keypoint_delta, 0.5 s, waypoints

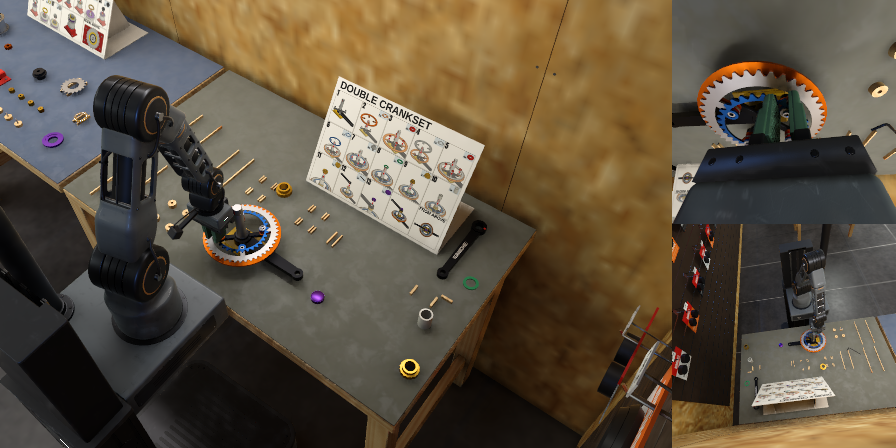R -294 1200 946, 0 100 0, -84 0 54, 14. Base. Camera 1273, 0 78 63, 100 0 0

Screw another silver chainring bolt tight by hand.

R494500508478500499522500501 B500500500
